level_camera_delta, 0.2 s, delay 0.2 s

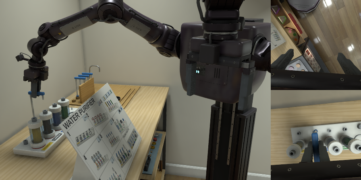R -442 358 1037, -20 98 5, 23 0 97, 13. L 165 185 502, 0 100 0, 68 0 -73, 110. Base. Camera 1363, -1 32 95, 100 2 0

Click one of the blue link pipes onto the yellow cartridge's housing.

R489518415500500500487 L500500500 B500500500
